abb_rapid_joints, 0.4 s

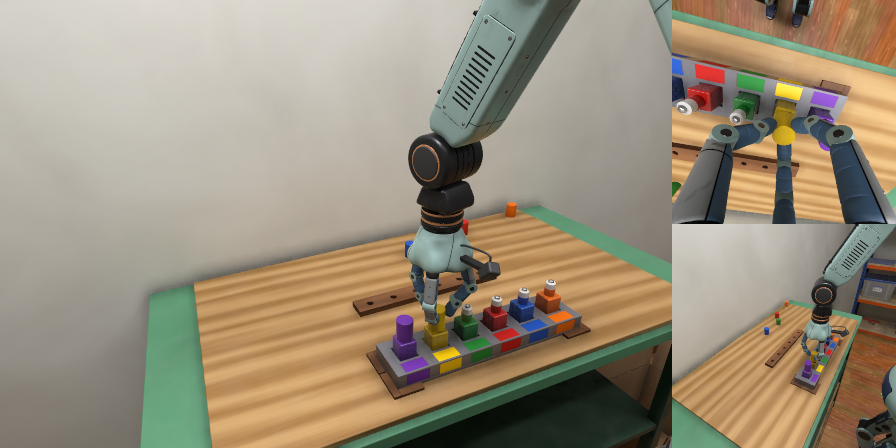R joints -13 19 127 -3 29 -58, 371 88 958, 1 0 -100, 28 96 0, 20, tips 0 -18 146, 15 9 146, -16 9 146. Torso joints 316. Base. Camera -115 401 1376, 87 -27 -42, -33 -94 -6
MoveAbsJ [-13.4,19.3,127.0,-2.9,28.7,-57.9], vmax, fine, tool0;
g_MoveTo 19.7;
Set_thumb [0.0,-17.7,146.0];
Set_index [15.2,8.8,146.2];
Set_middle [-15.7,9.3,145.8];
Set_torso [316.4];
Set_base [0.0,0.0,0.0];

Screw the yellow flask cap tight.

MoveAbsJ [-13.3,19.4,127.0,-2.6,28.6,-5.8], vmax, fine, tool0;
g_MoveTo 4.8;
Set_thumb [0.0,2.8,135.0];
Set_index [-10.6,-6.0,129.3];
Set_middle [8.8,-5.2,128.9];
Set_base [0.0,0.1,0.0];
